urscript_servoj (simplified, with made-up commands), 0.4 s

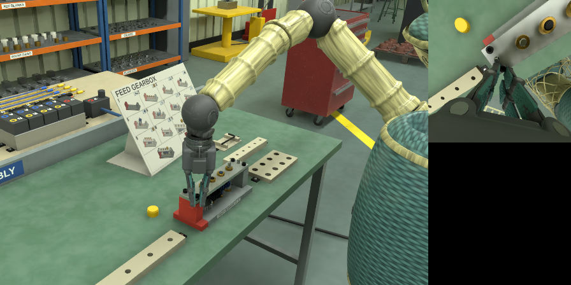R joints 132 -5 69 99 -48 -66 136, 520 298 930, 0 0 -100, -76 -65 0, 12. Torso joints 454. Base. Camera -40 1022 1527, 52 -73 -44, -80 -60 4
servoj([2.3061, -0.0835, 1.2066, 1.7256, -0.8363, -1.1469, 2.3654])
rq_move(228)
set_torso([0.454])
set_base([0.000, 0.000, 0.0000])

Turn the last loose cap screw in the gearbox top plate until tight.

servoj([2.3240, -0.0944, 1.1889, 1.7192, -0.8105, -1.1327, 2.4511])
rq_move(255)
set_base([0.000, 0.000, 0.0006])
